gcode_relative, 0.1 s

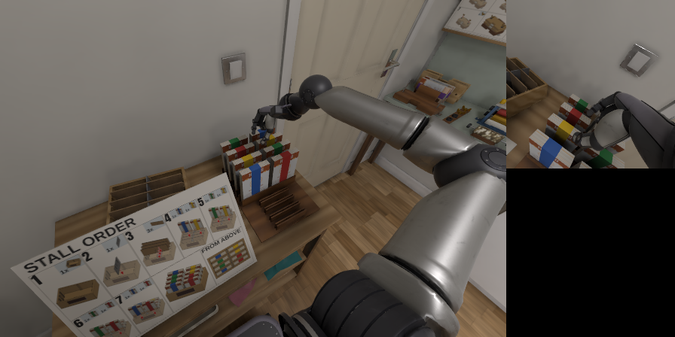R 513 -273 270, -1 39 -92, 100 1 0, 22, tips 13 16 105, 13 65 106, 5 36 62, -8 34 55. Base. Head -29 49. Camera 119 -40 650, 58 -32 -75, -48 -88 0

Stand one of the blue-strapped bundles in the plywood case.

G91 G1 X-6.1 Y5.4 Z-12.3 A0.0 B0.0 C0.0 S19.1
